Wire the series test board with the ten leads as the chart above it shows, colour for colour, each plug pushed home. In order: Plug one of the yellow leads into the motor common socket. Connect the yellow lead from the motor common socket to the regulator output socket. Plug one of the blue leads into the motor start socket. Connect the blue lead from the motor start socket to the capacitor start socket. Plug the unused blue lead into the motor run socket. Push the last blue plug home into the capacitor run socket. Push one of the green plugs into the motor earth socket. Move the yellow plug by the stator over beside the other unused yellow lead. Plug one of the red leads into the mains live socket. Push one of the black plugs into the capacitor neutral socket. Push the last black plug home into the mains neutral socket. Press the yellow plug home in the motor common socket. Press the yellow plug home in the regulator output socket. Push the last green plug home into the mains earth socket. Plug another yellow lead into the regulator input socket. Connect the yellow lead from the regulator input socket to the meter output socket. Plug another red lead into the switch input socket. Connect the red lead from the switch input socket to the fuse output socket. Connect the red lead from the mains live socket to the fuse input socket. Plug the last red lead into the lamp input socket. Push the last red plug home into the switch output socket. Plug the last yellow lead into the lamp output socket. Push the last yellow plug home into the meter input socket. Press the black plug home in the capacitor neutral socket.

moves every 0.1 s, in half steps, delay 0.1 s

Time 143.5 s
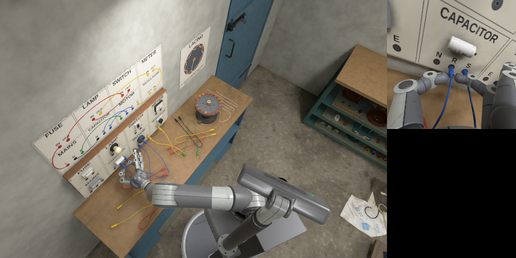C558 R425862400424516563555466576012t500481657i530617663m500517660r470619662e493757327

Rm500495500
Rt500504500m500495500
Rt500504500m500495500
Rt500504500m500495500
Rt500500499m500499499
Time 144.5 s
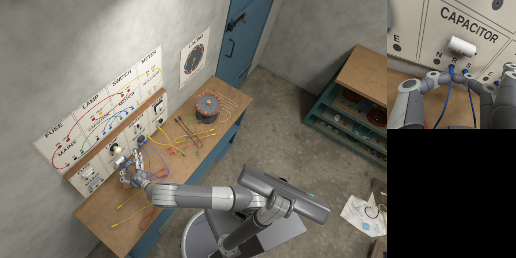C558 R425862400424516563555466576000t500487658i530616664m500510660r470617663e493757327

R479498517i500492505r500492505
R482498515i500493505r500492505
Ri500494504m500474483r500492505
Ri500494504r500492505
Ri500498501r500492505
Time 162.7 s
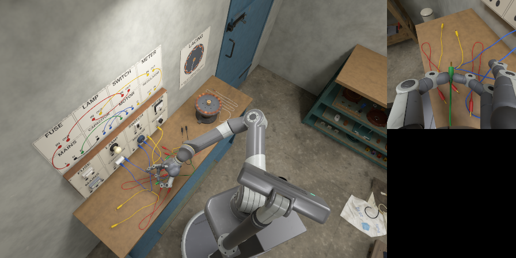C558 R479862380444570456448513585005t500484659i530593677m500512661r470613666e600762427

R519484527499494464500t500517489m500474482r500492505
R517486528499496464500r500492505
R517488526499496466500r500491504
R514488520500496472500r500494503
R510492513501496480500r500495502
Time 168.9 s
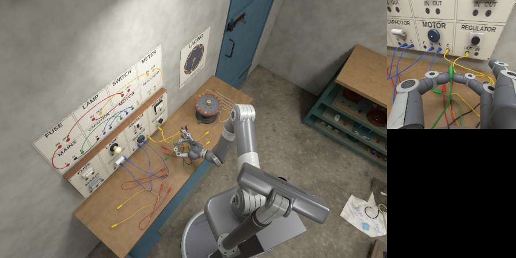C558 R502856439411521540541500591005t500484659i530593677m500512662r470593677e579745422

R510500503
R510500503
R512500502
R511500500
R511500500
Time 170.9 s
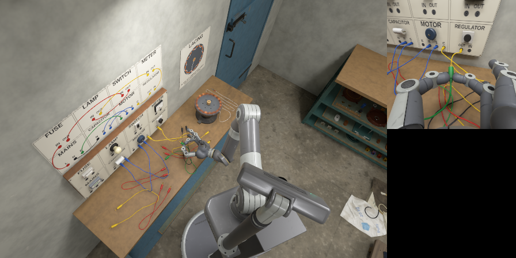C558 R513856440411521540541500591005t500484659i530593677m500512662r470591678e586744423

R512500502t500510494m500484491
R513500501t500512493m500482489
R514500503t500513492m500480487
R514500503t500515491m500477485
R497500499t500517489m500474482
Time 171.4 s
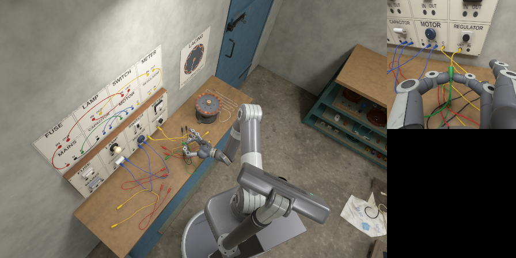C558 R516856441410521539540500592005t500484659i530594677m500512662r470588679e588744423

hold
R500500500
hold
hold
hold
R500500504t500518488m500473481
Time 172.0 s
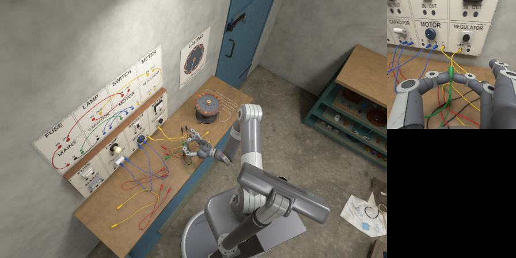C558 R515856441410521539540500592005t500484659i530594677m500512662r470589679e587744423

R495500510502500499500
R489500517502496499500
R483500524500492500500
R479500530501490502500
R479500534501490502500t500515491i500499500m500477485r500501500
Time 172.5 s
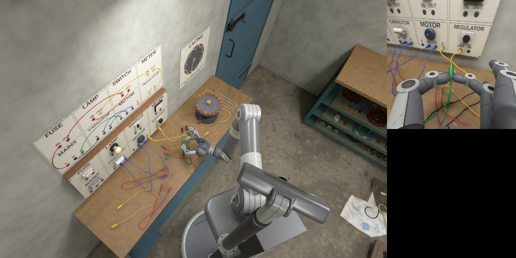C558 R513856444409520536537500593005t500485659i530594677m500512662r470592677e586744423

R482502537500488500500t500511493i500496501m500482489r500497501
R487500537501486502500t500509494i500498501m500485491r500498501e484506502
R490500536501486502500r500500499
R492500533500488500500i500502499r500502499
R495500526500492500500
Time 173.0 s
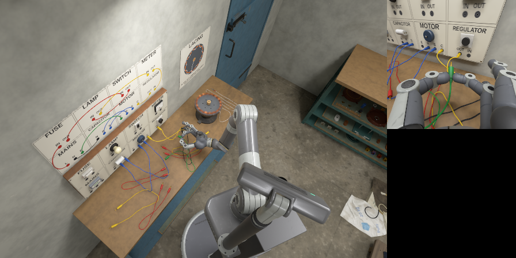C558 R508856454405518525525500597005t500484659i530592677m500512662r470591678e582746423

R497500514
R498500505500498500500
R499498503
hold
hold
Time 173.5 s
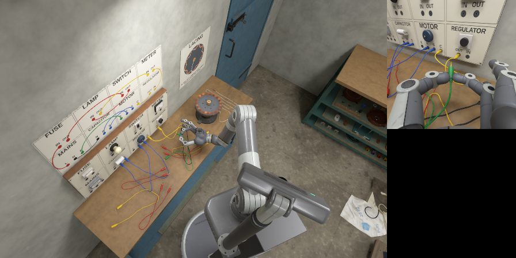C558 R507856458404518520520500598005t500484659i530593676m500512662r470593677e582747424

hold
hold
R504500500
R508500503
R510500505
R511500506
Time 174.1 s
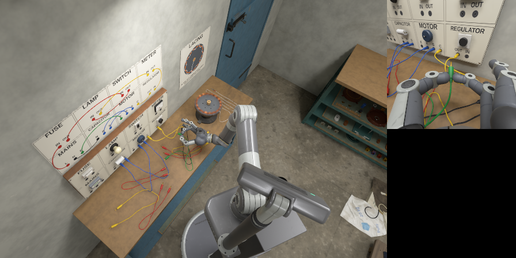C558 R508856458404518520521500598005t500484659i530593676m500512662r470593677e582747424

R509500507
R509500505
R510500505
R511500506
R512500508
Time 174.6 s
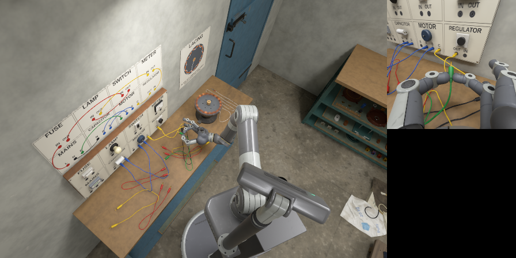C558 R511856460404518520520500598005t500484659i530593676m500512662r470591678e584748424

R511500506t500510494i500501500m500484491r500504498
R513500506t500512493m500482489r500505498
R514500508t500513492m500479487
R514500508t500515491m500477485
R514500508502502499500t500516489m500475483
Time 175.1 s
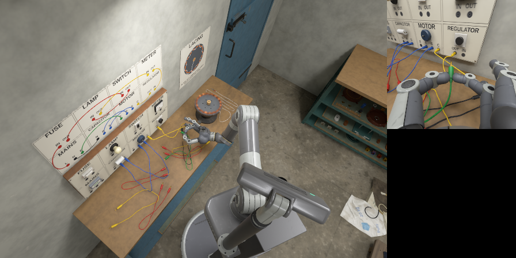C558 R513856461403518519520500598005t500484659i530595676m500512662r470587680e586748424

R516500509t500518488m500473481
R517500511
R517500511
R520500512
R520500512
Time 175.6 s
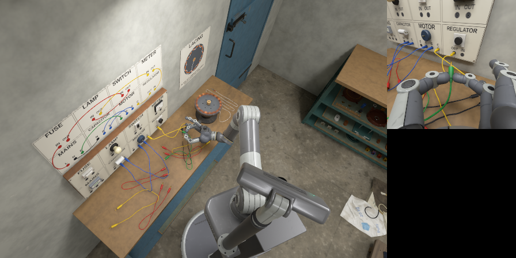C558 R515856462403517518518500598005t500485659i530595676m500512662r470582681e587749424

R521500511
R522500513
R523500515
R523500515
R525500514
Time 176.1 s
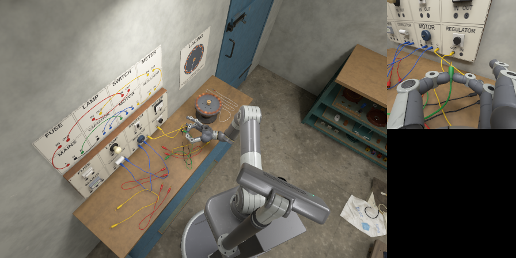C558 R517856463403517517517500598005t500485659i530595676m500512662r470576683e589749425

R527500515
R527500515501508497500
R528502517e501492497
R528502517
R526500516
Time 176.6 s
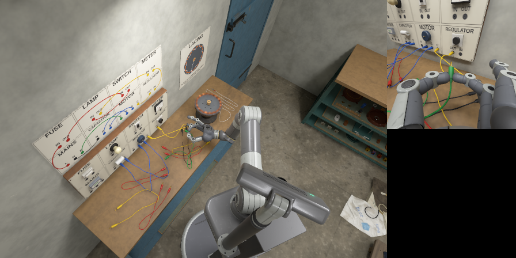C558 R519856464403516516516501599005t500485659i530595676m500512662r470571685e590750425

R502500499500500500500
hold
hold
hold
R512500508
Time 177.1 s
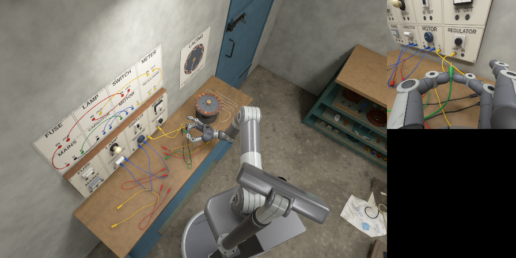C558 R517856463402514513513502599005t500485659i530595676m500512662r470576683e589752425

R512500508
R509500505
R505500502
R499500498502508495500
R488502492502510495500
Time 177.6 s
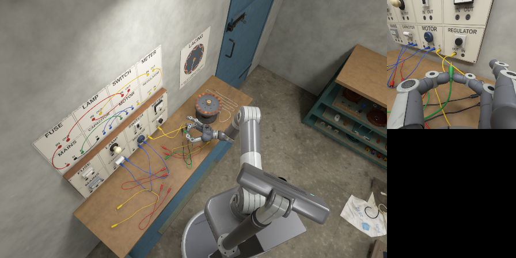C558 R517856463402515514514502599005t500485659i530595676m500512662r470579682e589751425

R479502485502512495500
R471502481502510495500
R469498482499510496500
R470496484496510500500t500516489m500475483r500504498
R472492489491512504500t500513492i500497501m500479487r500499500
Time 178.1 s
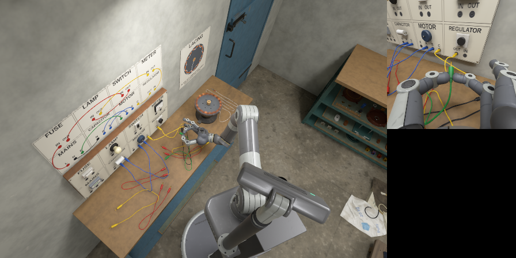C558 R510856459404518521522501598005t500485659i530595676m500512662r470593677e585748424

R478488500485516506500t500510494i500496502m500485491r500497501
R484484508480518510500t500509494i500498501r500499500
R487480511475520514500i500501500r500501500e513498499
R490480513474520517500t500510494i500502499m500484491r500503499e513496499
R491480514476520516500t500512493i500502499m500482489
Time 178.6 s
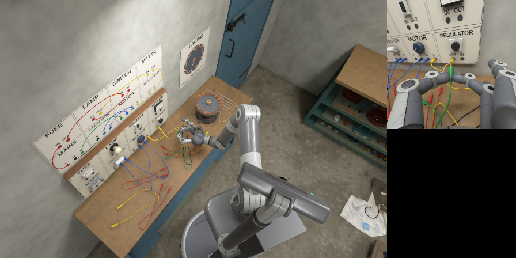C558 R504852460407514534536521591005t500484659i530593677m500512662r470592677e586746423

R491480514475520514500t500513492m500479487
R491480514475520514500t500515491m500477485
R493480516476520516500t500516489m500475483
R498482516477520518500t500518488m500473481
R503486518479522519500
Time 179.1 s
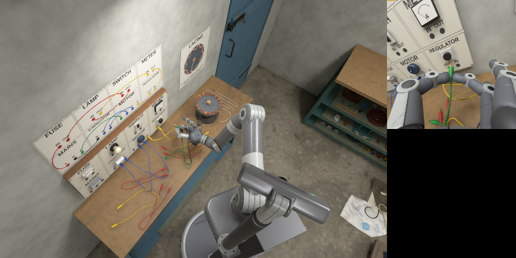C558 R502846465413511548547548574005t500484659i530594677m500512662r470594677e590745423

R504488516480522521500
R507488517481522523500t500515491i500499500m500477485r500499500
R509490518481522523500t500511493i500496501m500482489r500496501e526522505
R508490516481520523500t500509494i500498501m500485491r500498501
R507488517483520522500i500501500r500501500
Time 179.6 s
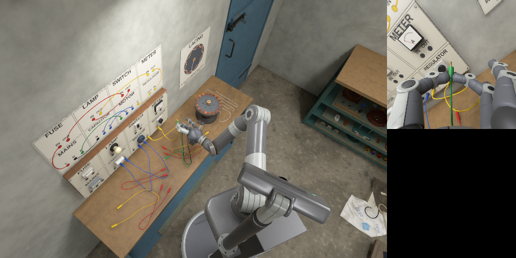C558 R504843470423506564549570552005t500484659i530591677m500512662r470592677e598749424

R507490517482520520500
R508490514484520519500
R506492510487516516500
R503494507492510512500
R502496506496506506500
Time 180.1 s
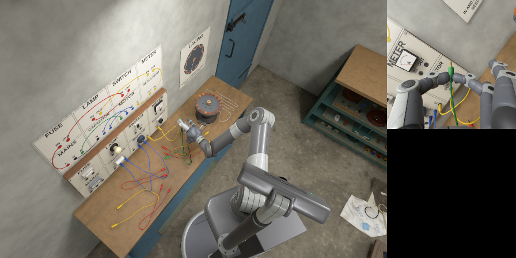C558 R506841474434504575542585532005t500484659i530593677m500512662r470593677e605754425

Ri500501499r500501500
hold
hold
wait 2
R497500499
hold
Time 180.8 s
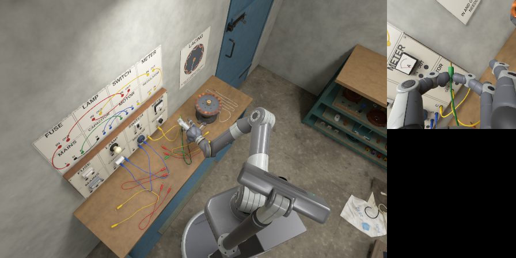C558 R506840475435504576542586531005t500484659i530594676m500512662r470595677e606755425

hold
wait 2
R503500501
R505500502
R510500505498498501500e503492497
R511500506e503492497
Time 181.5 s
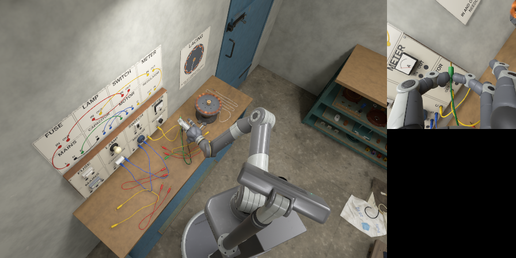C558 R507840475435504576541586531005t500484659i530594676m500512662r470595677e606755425

R510500505e499496498
R509498505
R509498505
R511500506
R510500505501500502500
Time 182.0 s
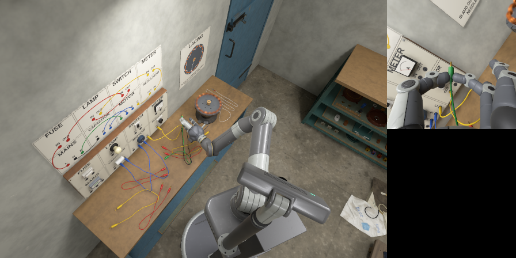C558 R510840476435504576541586530005t500484659i530594676m500512662r470595677e607753424

R510500505
R511500506
R511498506500498500500
R509498507t500510494m500484491
R509500507t500512493m500482489
